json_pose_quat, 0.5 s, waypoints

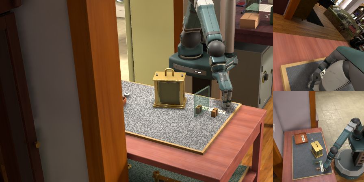R 513 457 29, -1 1 -100, 73 68 0, 10, tips 15 29 124, 15 64 125, 7 45 63. Base. Camera 2008 1218 897, -69 -58 -43, -62 78 -5
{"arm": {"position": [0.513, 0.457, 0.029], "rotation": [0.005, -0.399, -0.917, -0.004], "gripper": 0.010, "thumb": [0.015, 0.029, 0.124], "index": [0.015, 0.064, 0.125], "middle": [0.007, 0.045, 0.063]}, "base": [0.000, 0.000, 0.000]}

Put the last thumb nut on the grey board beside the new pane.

{"arm": {"gripper": 0.021, "thumb": [0.015, 0.022, 0.124], "index": [0.015, 0.072, 0.125], "middle": [0.007, 0.043, 0.069]}}
